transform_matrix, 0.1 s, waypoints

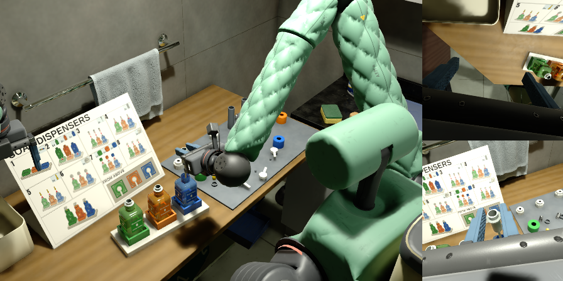R 530 134 1053, 95 2 -30, 2 -100 0, 25. L 598 557 1137, 0 0 -100, 0 -100 0, 110. Camera -268 643 1776, 64 -48 -59, -61 -80 -1
right matrix: 0.296 0.020 0.955 0.530 0.005 -1.000 0.020 0.134 0.955 -0.001 -0.296 1.053; gripper: 0.025
left matrix: 1.000 0.001 -0.003 0.598 0.001 -1.000 0.000 0.557 -0.003 0.000 -1.000 1.137; gripper: 0.110

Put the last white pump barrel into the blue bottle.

right matrix: 0.301 0.021 0.954 0.530 0.007 -1.000 0.020 0.134 0.954 0.001 -0.301 1.023; gripper: 0.020
left matrix: 1.000 0.001 -0.001 0.598 0.001 -1.000 0.001 0.557 -0.001 -0.001 -1.000 1.138
